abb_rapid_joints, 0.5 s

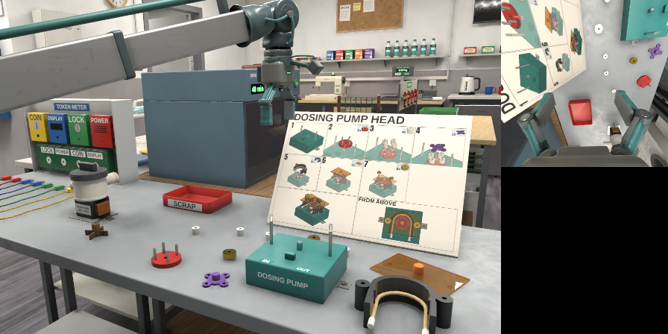R joints -67 103 224 233 0 -103 67, 396 823 1134, 0 0 -100, 0 -100 0, 96. Torso joints 662. Base. Camera 839 27 1241, -54 81 -23, 84 54 -3
MoveAbsJ [-67.2,103.2,224.1,233.0,0.0,-103.2,67.2], vmax, fine, tool0;
g_MoveTo 96.0;
Set_torso [661.8];
Set_base [0.0,0.0,0.0];

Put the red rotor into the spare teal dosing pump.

MoveAbsJ [-67.0,103.3,183.0,191.8,0.0,-103.3,63.9], vmax, fine, tool0;
g_MoveTo 72.0;
Set_base [0.2,0.0,0.0];
